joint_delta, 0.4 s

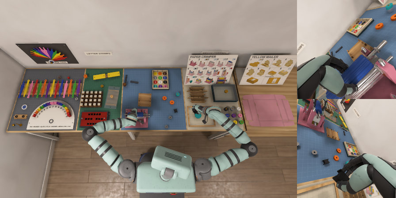R joints 69 91 -56 116 113 -59 18, 488 -271 198, -1 0 -100, 76 65 0, 18, tips 13 23 104, 20 54 105, 5 54 105. L joints 98 75 -98 128 69 -71 110, 485 200 121, -1 -2 -100, -100 -1 1, 29, tips 13 -18 104, 20 -59 105, 5 -59 105. Torso joints 218. Base. Camera 111 99 1420, 37 0 -93, 0 -100 0

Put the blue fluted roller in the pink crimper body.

R501501500501501500500485t501515496i499492498m500492497 L499493482498478510513485t504467487i498516495m499517494 B500500500
